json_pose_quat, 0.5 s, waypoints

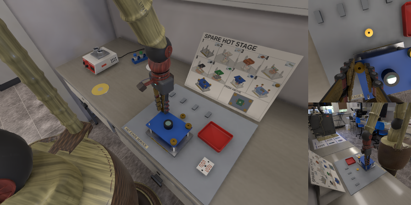R 214 417 113, 0 0 -100, 73 -68 0, 23. Base. Camera 335 0 615, -25 64 -73, 96 25 -10
{"arm": {"position": [0.214, 0.417, 0.113], "rotation": [0.001, -0.917, -0.400, -0.001], "gripper": 0.023}, "base": [0.000, 0.000, 0.000]}

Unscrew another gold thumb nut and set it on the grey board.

{"arm": {"position": [0.215, 0.418, 0.113], "rotation": [0.000, -0.550, -0.835, 0.002], "gripper": 0.020}}
